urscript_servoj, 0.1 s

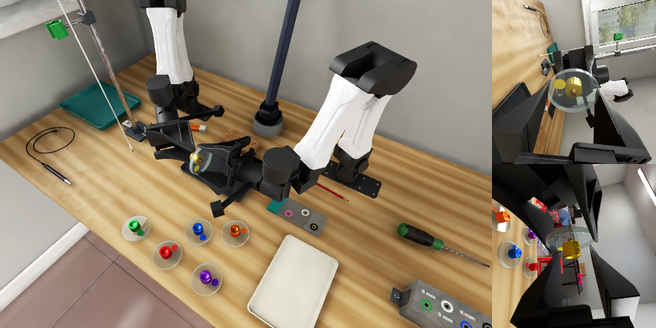R joints 33 -2 155 -63 73 91, 346 -8 180, 65 76 1, 0 -1 100, 46. L joints 24 6 150 -65 24 -114, 351 16 179, -1 -100 -1, -38 -1 93, 69. Camera 618 312 634, -53 -35 -77, -54 84 -1
servoj([0.5691, -0.0422, 2.7078, -1.1013, 1.2731, 1.5810]) # right
rq_move(99) # right
servoj([0.4250, 0.1107, 2.6210, -1.1320, 0.4184, -1.9864]) # left
rq_move(22) # left

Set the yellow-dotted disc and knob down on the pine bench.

servoj([0.5813, -0.0427, 2.7139, -1.1151, 1.3046, 1.5717]) # right
rq_move(56) # left
